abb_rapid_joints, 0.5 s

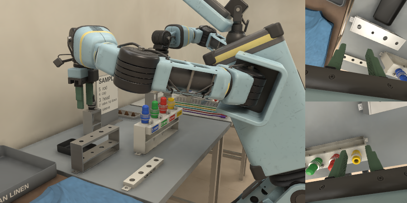R joints 144 43 -105 111 -70 87 -107, 456 -193 236, -1 1 -100, -15 -99 -1, 40. L joints 131 47 -91 86 99 -100 40, 557 307 246, 0 0 -100, 1 -100 0, 44. Torso joints 405. Base. Camera 42 1107 501, 32 -91 -26, -94 -33 2
T_ROB_R: MoveAbsJ [144.1,43.3,-104.9,111.0,-69.7,87.0,-106.6], vmax, fine, tool0;
T_ROB_R: g_MoveTo 39.8;
T_ROB_L: MoveAbsJ [131.2,47.1,-91.4,85.9,99.1,-99.9,39.9], vmax, fine, tool0;
T_ROB_L: g_MoveTo 44.2;
Set_torso [404.9];
Set_base [0.0,0.0,0.0];

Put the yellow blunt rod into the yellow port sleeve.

T_ROB_R: MoveAbsJ [143.5,52.4,-107.4,98.9,-73.3,91.9,-126.8], vmax, fine, tool0;
Set_base [-0.2,-0.1,0.0];
